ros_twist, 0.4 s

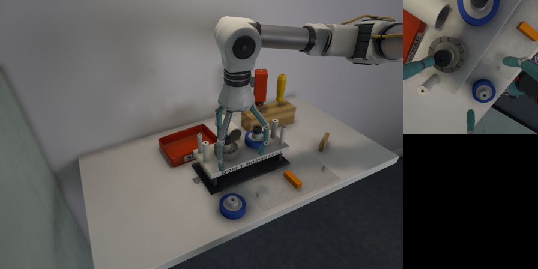R 393 -347 123, 0 0 -100, -75 66 0, 128, tips 0 -73 199, 60 34 200, -60 35 200. Base. Camera 260 207 586, 31 -75 -58, -94 -35 -4

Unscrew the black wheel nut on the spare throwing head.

twist: {linear: {x: -0.035, y: 0.010, z: 0.000}, angular: {x: 0.00, y: 0.00, z: 0.00}}
gripper: {position: 0.117}
thumb: {thumb_x: 0.000, thumb_y: 0.028, thumb_z: 0.000}
index: {index_x: 0.000, index_y: 0.000, index_z: 0.000}
middle: {middle_x: 0.000, middle_y: 0.000, middle_z: 0.000}
cmd_vel: {linear: {x: 0.000, y: 0.000}, angular: {z: 0.000}}
